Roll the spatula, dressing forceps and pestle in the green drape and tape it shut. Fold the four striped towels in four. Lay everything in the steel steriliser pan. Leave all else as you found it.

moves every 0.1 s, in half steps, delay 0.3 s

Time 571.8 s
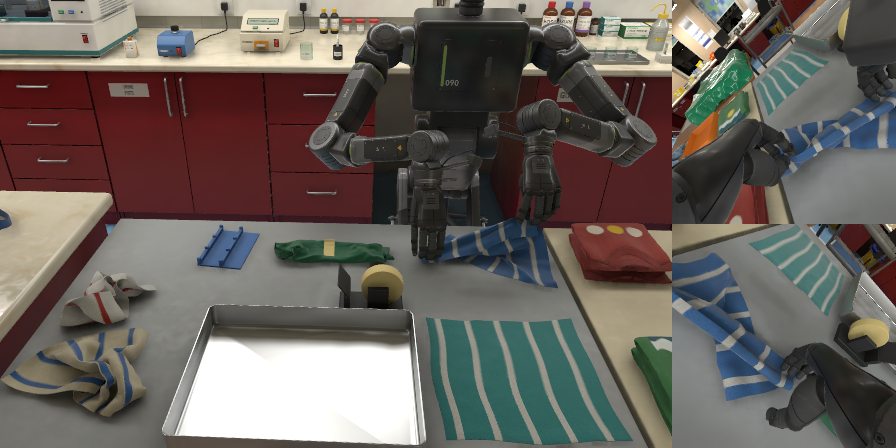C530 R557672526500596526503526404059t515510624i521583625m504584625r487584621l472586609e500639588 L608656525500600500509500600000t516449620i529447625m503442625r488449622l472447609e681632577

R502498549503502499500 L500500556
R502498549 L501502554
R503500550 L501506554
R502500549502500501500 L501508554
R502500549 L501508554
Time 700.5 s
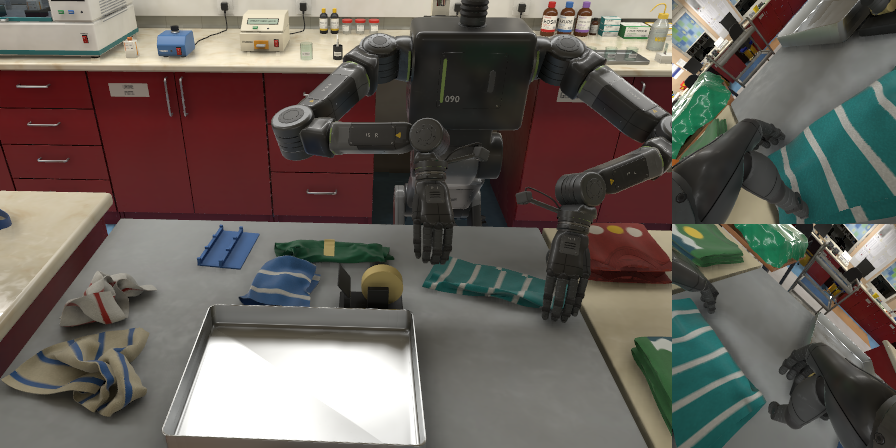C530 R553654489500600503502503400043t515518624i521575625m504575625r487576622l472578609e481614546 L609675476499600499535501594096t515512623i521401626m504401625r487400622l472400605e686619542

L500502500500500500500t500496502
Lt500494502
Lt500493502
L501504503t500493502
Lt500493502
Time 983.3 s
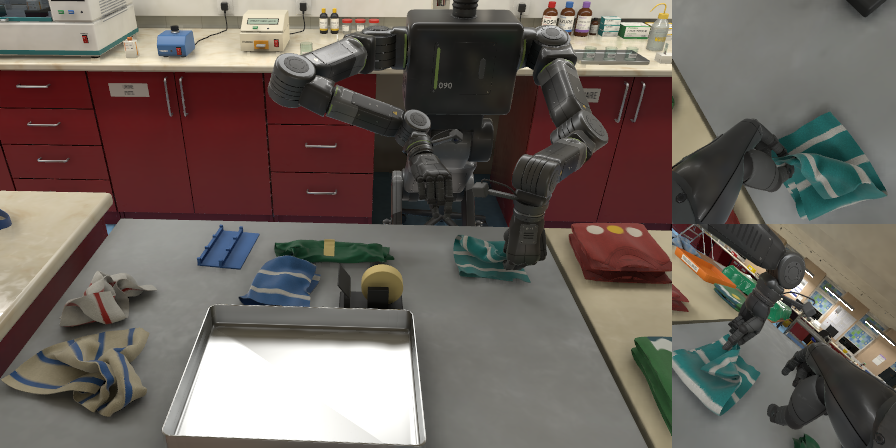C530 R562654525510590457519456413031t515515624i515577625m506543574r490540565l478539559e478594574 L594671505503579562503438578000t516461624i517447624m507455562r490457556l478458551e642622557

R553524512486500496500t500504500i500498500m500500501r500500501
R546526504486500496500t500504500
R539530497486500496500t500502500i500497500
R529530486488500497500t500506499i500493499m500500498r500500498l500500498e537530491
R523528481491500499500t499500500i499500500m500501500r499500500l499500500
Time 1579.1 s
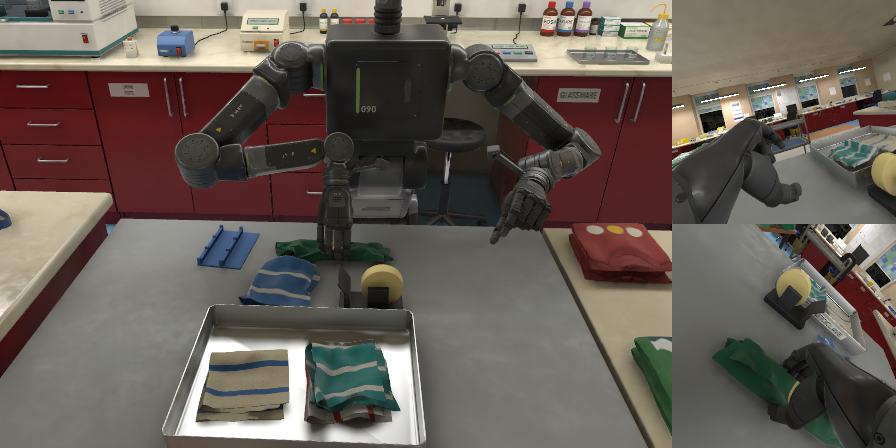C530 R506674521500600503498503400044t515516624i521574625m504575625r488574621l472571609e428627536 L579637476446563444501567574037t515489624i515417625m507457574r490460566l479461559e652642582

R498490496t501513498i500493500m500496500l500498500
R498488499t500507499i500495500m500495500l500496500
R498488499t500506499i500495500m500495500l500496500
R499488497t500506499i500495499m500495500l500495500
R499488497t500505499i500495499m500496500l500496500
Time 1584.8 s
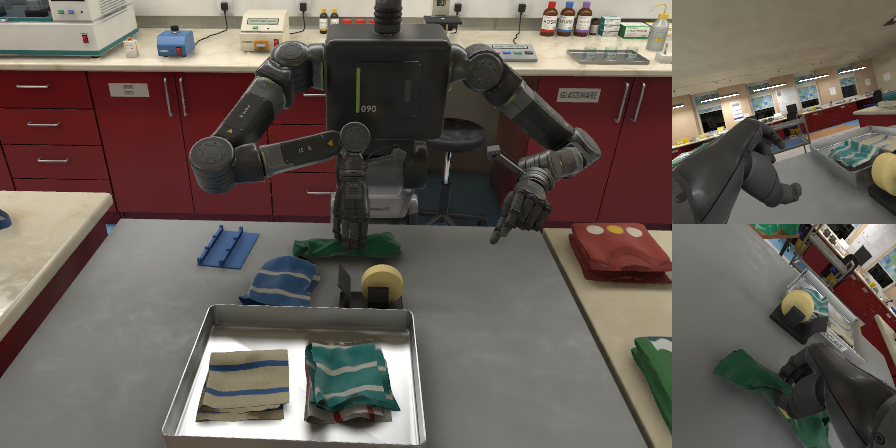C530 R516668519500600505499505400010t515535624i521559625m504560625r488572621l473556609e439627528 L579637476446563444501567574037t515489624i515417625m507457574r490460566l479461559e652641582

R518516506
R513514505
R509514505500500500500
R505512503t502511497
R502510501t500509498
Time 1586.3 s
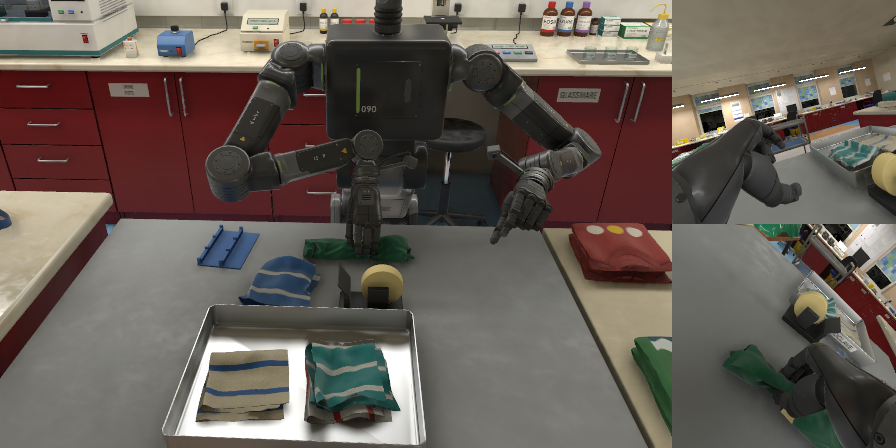C530 R522672521500600503498503400005t516536624i521556625m504557625r488572621l472556609e445630526 L580637476446563444501567574037t515489624i515417625m507457574r490460566l479461559e652642582

Rt499497500i500505500m500504500r500493501l500506500
R495510501t499490500i500512500m500511500r500497500l500512500
Rt499496500i500506500m500504500r500494500l500506500
R496506500t499493500i500508500m500506500r500502500l500508500
Rm500505501r500502500
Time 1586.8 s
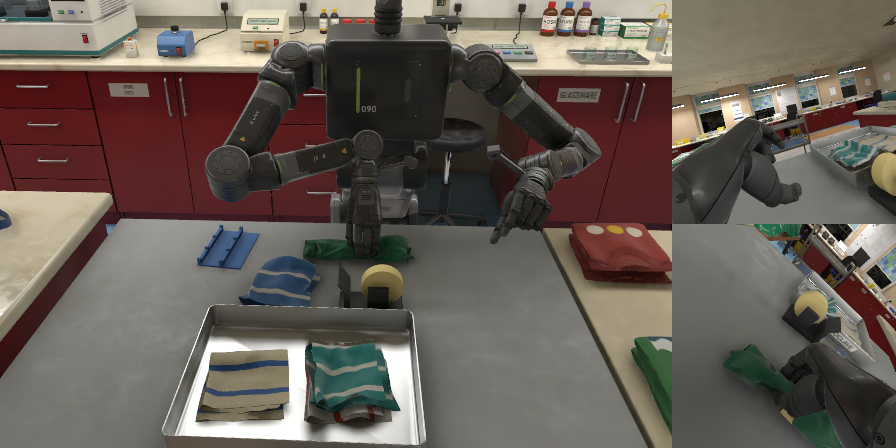C530 R522673521500600503498503400011t516534624i521559625m504560625r488568622l472560609e445630527 L580637476446563444501567574037t515489624i515417625m507457574r490460566l479461559e652642582

R497504501t500491501i501512501m500512501r500509500l500510500
R497504501t500497500i501507501m500508501r500503500l500504500
R497504501t500494500i501510500m500509500r500506500l500507500
Rt500497500i500507501m500501500r500502500l500502500
R497500501t500492500i500513500m500505500r500507500l500507500
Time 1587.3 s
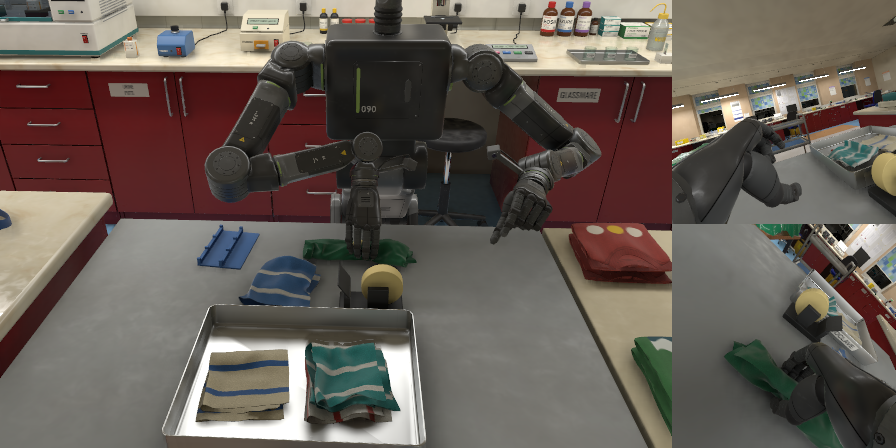C530 R522674521500600503498503400034t515523625i521571625m504572625r488572622l472573610e445631527 L579637476446563444501567574037t515489624i515417625m507457574r490460566l479461559e652642582

R496492500t500496500i500509500m500501500r500503500l500503500
R496484500504500500500t500492500i500513500m500506500r500507500l500508500
R494476499t500497500i500505500m500502500r500503500l500503500
R491470499t500493500i500503500m500507500r500508500l501507499
R488468497503500499500t501496500i500497500m500504500r500504500l501503499
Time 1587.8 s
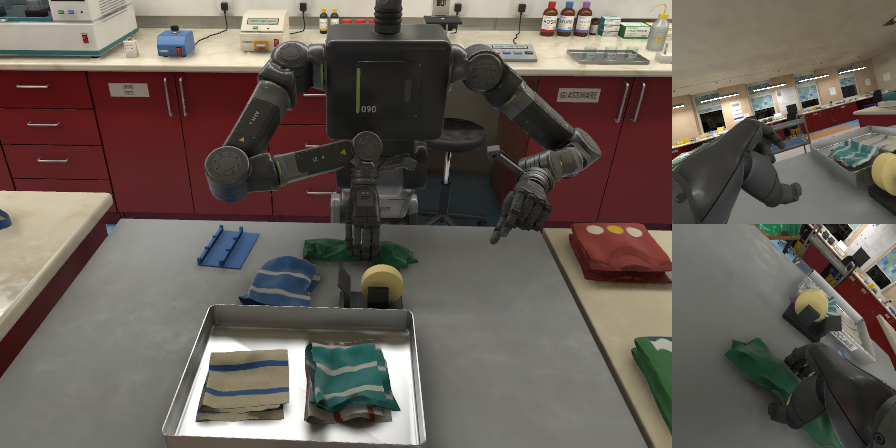C530 R521673521500600503498503400050t515516624i521583625m504578625r487578622l472580610e445631527 L580637476446563444501567574037t515489624i515417625m507457574r490460566l479461559e652642582

R482468499t501492500i500503500m500508500r500508500l500507499
R476470498t500497500i500500501m500503500r500503500l500503500e480476498
R471472497502500501500t500493500i500506500m500507500r500507500l500503499e474474501
R469476498t500489500i500510500m500510500r500510500l500508497
R468484500503500499500m500510500r500510500l500508497
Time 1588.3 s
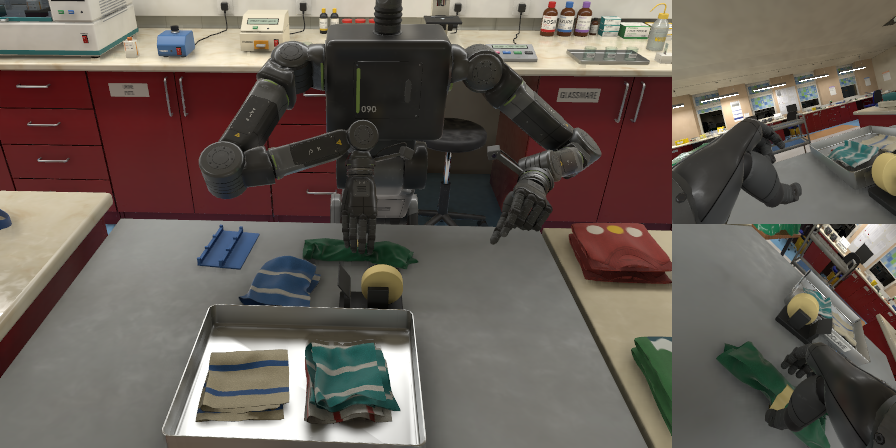C530 R518665521500600506498506400068t515506625i521589625m504588626r487589622l472591609e442627526 L579637476446563444501567574037t515489624i515417625m507457574r490460566l479461559e652642582

R468494500503500499500
R470500499503500499500l499504498
R475504499
R479506500503500499500
R484506500
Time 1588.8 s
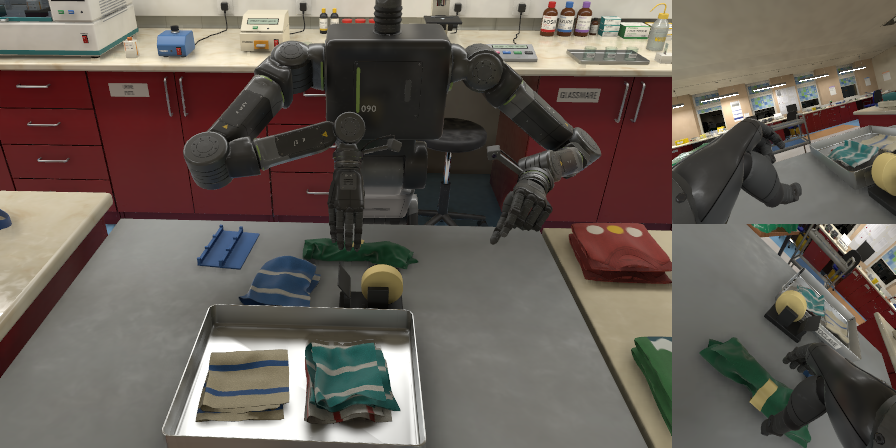C530 R512662520500600508498508400089t515495625i521599625m504599626r487600622l473598606e435623528 L579637476446563444501567574037t515489624i515417625m507457574r490460566l479461559e652641582

hold
hold
hold
R499500497
R499500495 B498500500
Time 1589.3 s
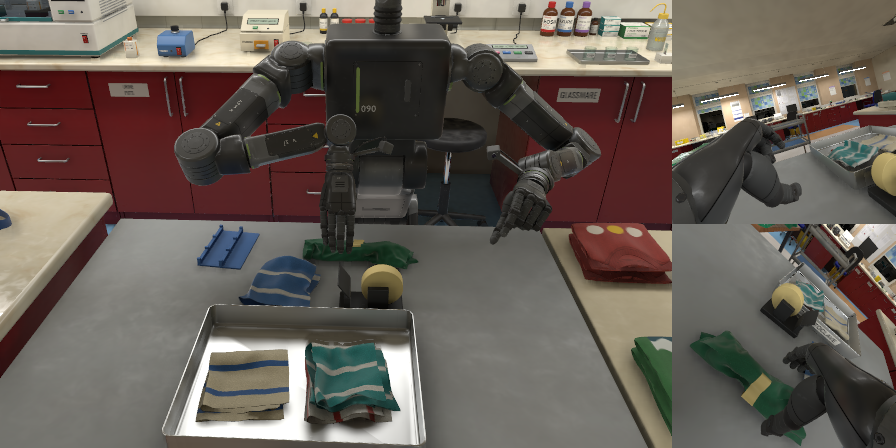C530 R508663520501600509498509400089t515495625i521599625m504599626r487600622l472600605e430622532 L579637476446563444501567574037t515489624i515417625m507457574r490460566l479461559e652641582

R499500490 B495500500
R499498486 B492499500
R502496480 L498496503498500499500 B490499499
R502498476 B488499499
R503498471 B486499499
R501498470 B486499500
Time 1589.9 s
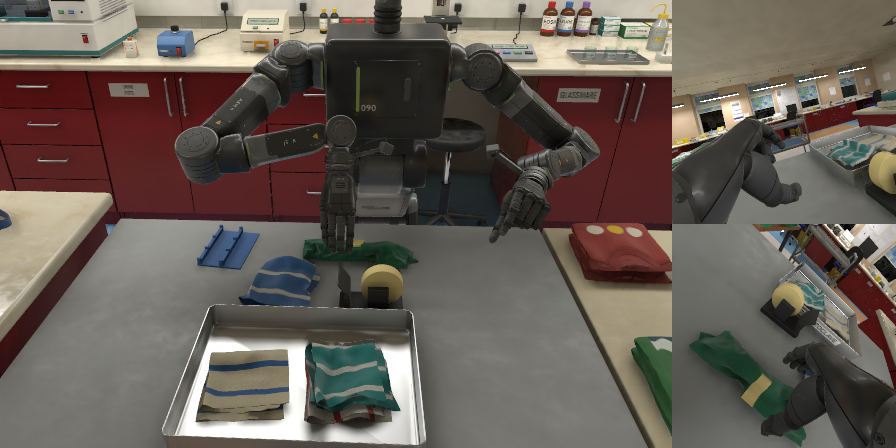C530 R508664520500600509498509400089t515495625i521599625m504599626r487600622l472600605e430622534 L579637478446563444501567574037t515489624i515417625m507457574r490460566l479461559e652641584

R502498469e500486493 B486499500
R500500468 B486499499
R501500470 B487499499
R500498477 B488499499
R500498479500498500500 B491499500
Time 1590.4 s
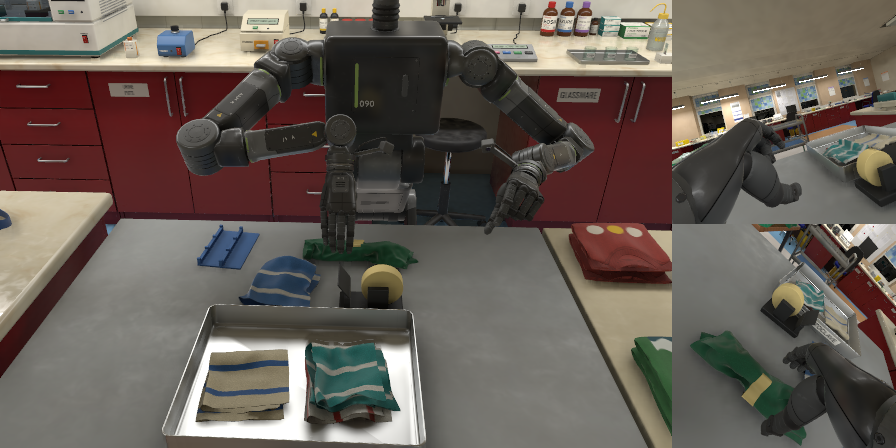C530 R508663520500600509498509400089t515495625i521599625m504599626r487600622l472600605e429620540 L578637486446563444501567574037t515489624i515417625m507457574r490460566l479461559e651642591

R500498484 B494499500
B496500500
hold
hold
hold
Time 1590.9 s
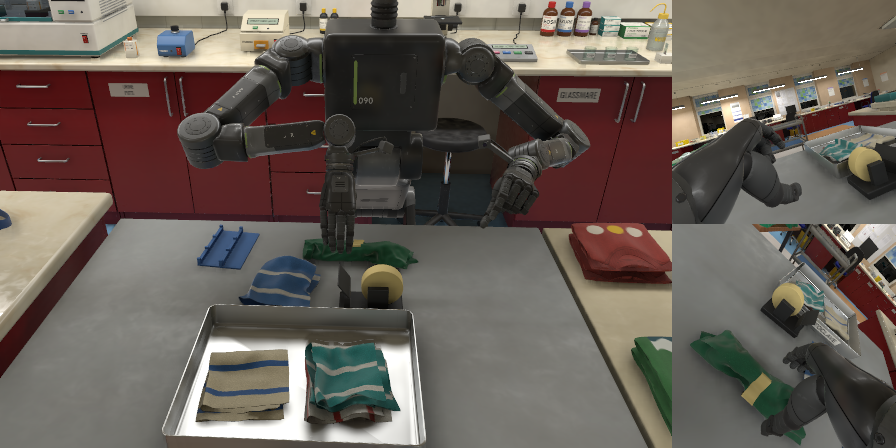C530 R508663520500600509499509400089t515495625i521599625m504599626r487600622l472600605e429619545 L578637491446563444501567574037t515489624i515417625m507457574r490460566l479461559e650642596

hold
hold
R499502502
R498504503497502501500
R497508505496502500500
R496510507496504500500
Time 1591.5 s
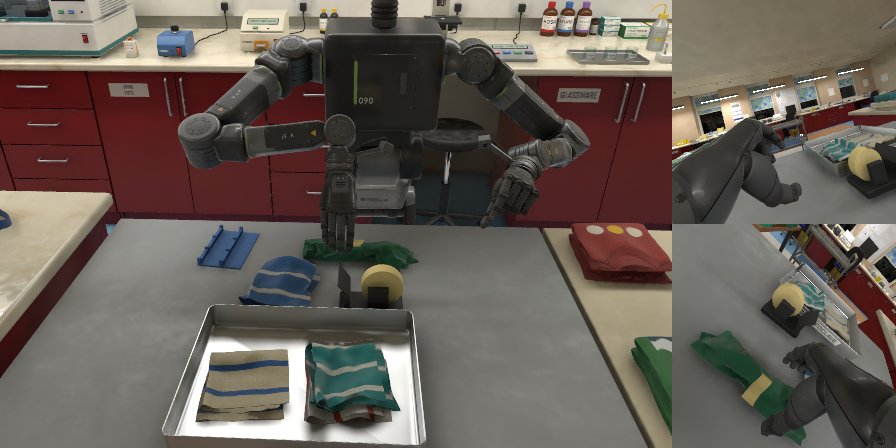C530 R508663520500600509499509400089t515495625i521599625m504599626r487600622l472600605e429619545 L578637491446563444501567574037t515489624i515417625m507457574r490460566l479461559e651642596

R495516509494506499500
R495520509493506500500r500499500l500502499
R495522509493504500500l501499501
R496520507493504500500l500501499
R496522507493504500500t500505501i500497501m500499500l500498501
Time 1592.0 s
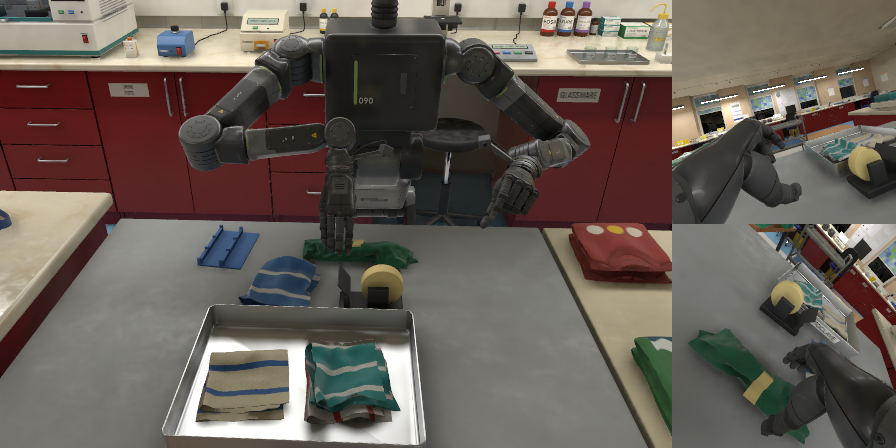C530 R508666521501600506496506400089t515495625i521599625m504599626r487600622l472600605e429621546 L578637491446563444501567574037t515489624i515417625m507457574r490460566l479461559e651642596

R497522505493504500500t500501500i500498500r500499500l500499501
R497520505t500503501
R496518502496502500500t500507501i500497500m500498500
R497514501t500499500i500501500m500499500
R497510501t500501500i500499500
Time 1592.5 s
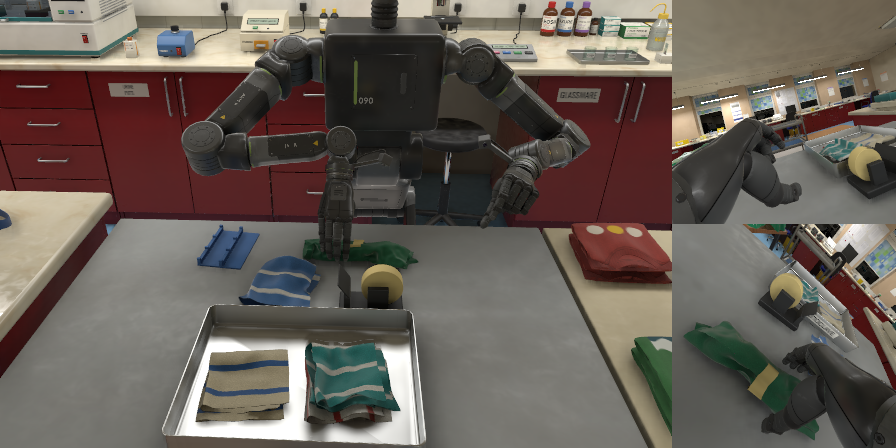C530 R507672523500600500492500400085t515497625i521597626m504598626r487599622l472598606e429625548 L578637491446563444501567574037t515489624i515417625m507457574r490460566l479461559e651642596

R499504502t500495499i500502500
Rt500497499
hold
Rt500498499
Rt500499500
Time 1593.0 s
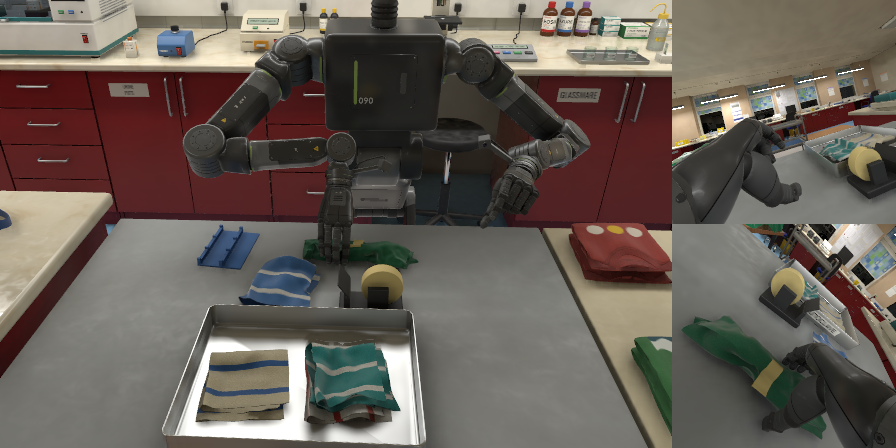C530 R507675523500600498491498400083t515499625i521596626m504597626r487598622l472598606e429627550 L578637491446563444501567574037t515489624i515417625m507457574r490460566l479461559e651642596

Rt500503500i500496500m500497500r500497500l500498501
Rt500505501i500499500m500499500
Rt500501500m500499500r500499500l500501500
Rt500502500i499500500m500499500r500499500l500499500
Rt500508501i500495501m500497500
Rt500516501i500492501m500496500
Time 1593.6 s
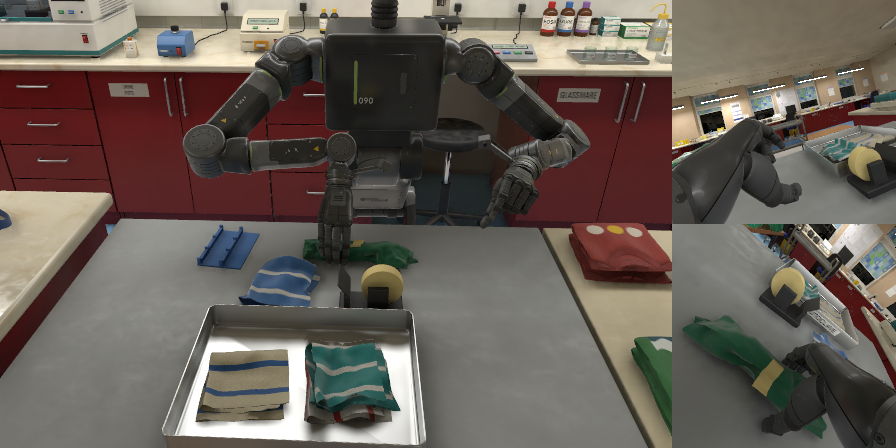C530 R507675523500600498491498400082t515499625i521596626m504595626r487596622l472597606e429627550 L578637491446563444501567574037t515489624i515417625m507457574r490460566l479461559e651642596

Rt501517501i500492501m500496500r500495500l499498501
Rt501513500i500494500m500497500r500494500
R498502499497500501500t500488499i500505499m500503500r500501500l499504499
Rt499488499i500506499m500501500r500501500l500502499
Rt499489498i500503499
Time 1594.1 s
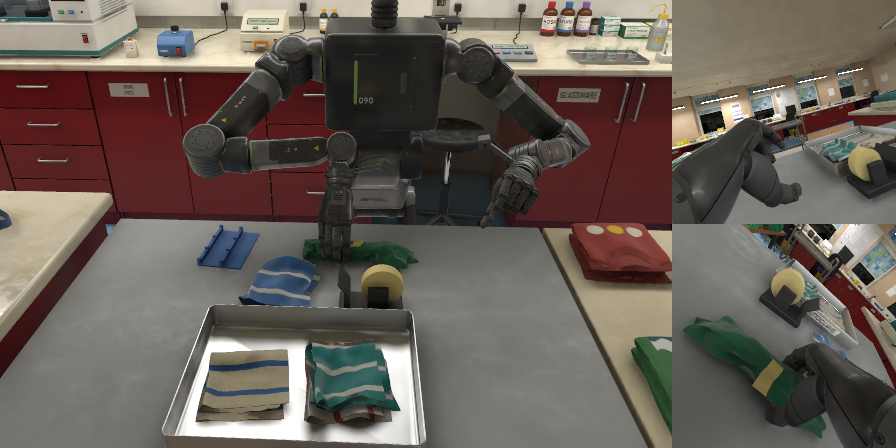C530 R507674523500600498491498400063t515512626i521588627m504591626r488592622l473591608e429627550 L578637491446563444501567574037t515489624i515417625m507457574r490460566l479461559e651642596

Rt500495498
Rm500499500
R497500501500500500500t500502500i500499500m500497500r500498500l499500500
Rt500504501m500499500r500494500l500498500
Rt500511501i500497500m500499500
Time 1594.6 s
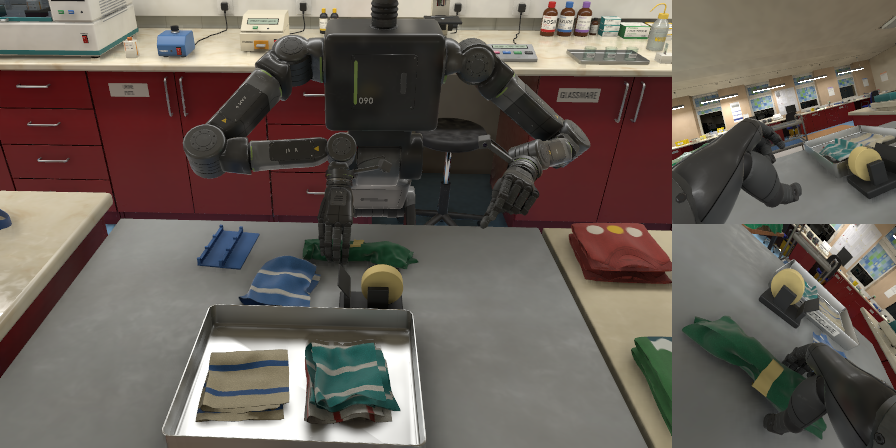C530 R507675523500600497491497400075t515501624i521591626m504592626r487592622l473590609e429627550 L578637491446563444501567574037t515489624i515417625m507457574r490460566l479461559e651642596

Rt500517500i500493500m500497499
Rt501520499i500492500m500496499r500498500l499502499
R498500499t500497500i500501500m500499500r500502500l499505499
Rt500489500
Rt499484500
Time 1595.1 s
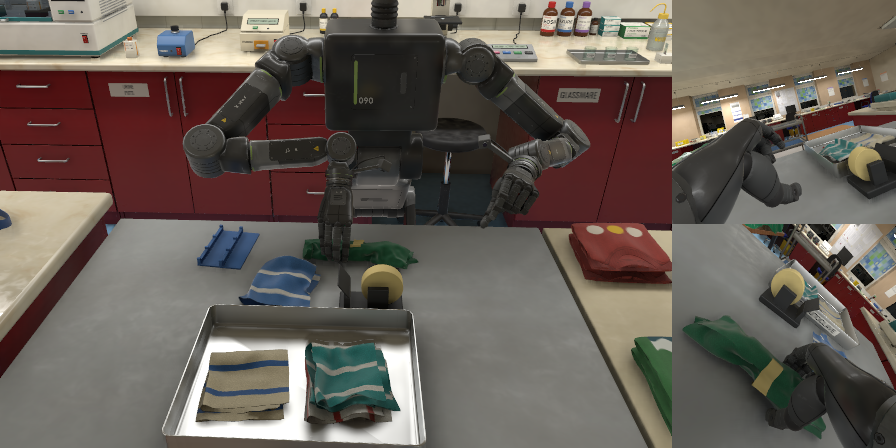C530 R507675523500600497492497400060t515512625i521585626m504588625r488587622l474585610e429627550 L578637491446563444501567574037t515489624i515417625m507457574r490460566l479461559e651642596

Rt500489499l499503499
hold
Rt500501500i500498500m500497500r500498500l500499500
Rt500505501i500499500m500499500r500495500l500497500
Rt500511501i500497500m500498500l500498499
